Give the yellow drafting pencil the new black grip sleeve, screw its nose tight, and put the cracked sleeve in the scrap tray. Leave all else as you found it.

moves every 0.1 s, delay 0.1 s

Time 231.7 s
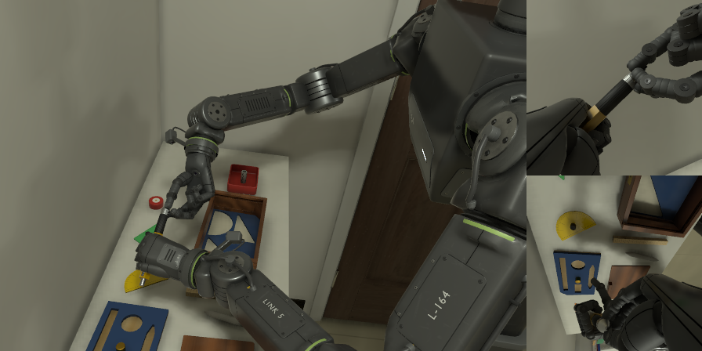C535 R469635405451507413549585479003t509532603i520549605m505546602r492535547l482535543e541608489 L460654395453569555583556500015t488494600i518466554m504467554r492469552l482470545e545620314

R500498500t507508497i498492497r500501500 Li500501498m500500499r500499499l500497496
R500497502t502503499i499497499r500501500 Li498498499m502498500r500500495l500496499
R501496506500498503500t499500500i500501500m500501500r500499500
R499495509500493510500t500499500m500502500r500499500
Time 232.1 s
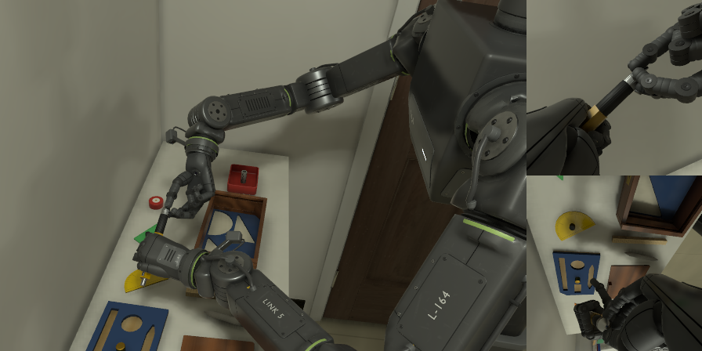C535 R469635405451507413549584479004t509532603i520551605m505546602r492536547l482535543e541608489 L460654395453569555583556500015t488494600i518466552m504468554r492468552l482470544e545620314

R497496510501486519500t500497500i500501499m500503500 Lt499500500i500498502m500499500r500500496l500498502
R496499508502481529500t500497500i500501499m500503500 L501499500499499501500i501497502r499500495l500496503
R496501506503478536500t501493501i500506500m500506501r500500501l500500501 L501499499497498501500i501497502r499499494l499495503
R496503505504475543500t502491501i500508500m500509502r500498502 L501499499495497501500i501497501r498498494l499495501
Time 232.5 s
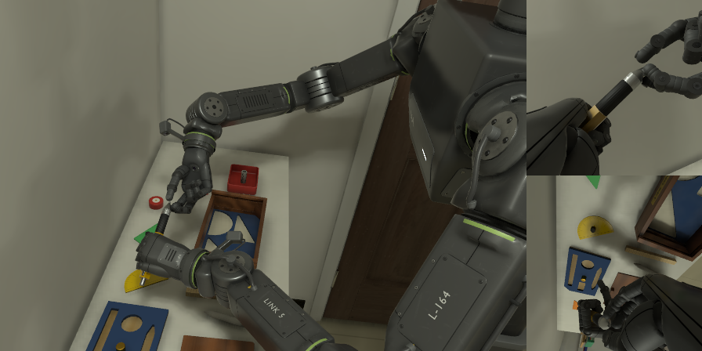C535 R468634408466499406529595488009t509529603i520552604m505549602r492535547l482535543e541608490 L460654395452569554582557500016t488494600i518464555m504466554r492469549l482469548e545620314

R495504504506472548500t503491502i500506501m500509503r500499505l500498504e497500496 L501499499493495501500i500499499m501499499r499498497l500496499
R494505503508473553500l500499503 L501499499491494502500i499500496m501499498r499498501l500497496
R494505503509475557500i500501500m500504501r500500503l501498505 L501499499489493502500
R495505502509478560500t501498500r500500502 L500499499488493502500
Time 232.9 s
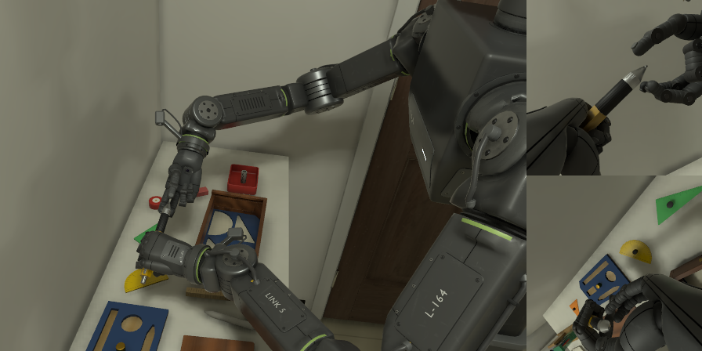C535 R467636409500499400472596499026t512520605i520560605m505558605r492534552l481534546e541609489 L460654395448573544581558500017t487494600i517464554m505466553r491467546l482468548e545620314

R495506501510480561500r500500503 L501499500487492502500t501501500i500501499m499500501r501501504l501501497
R496506499513481561500r500500502l500500502 L501499500486491502500i501502499r502502507l501501495e492502510
R497505496518482559500r500500502 L501499499486491502500m499500502r503501508l501501494
R498504494523485556500 L500499499487491502500m499499501r502499508l501499493
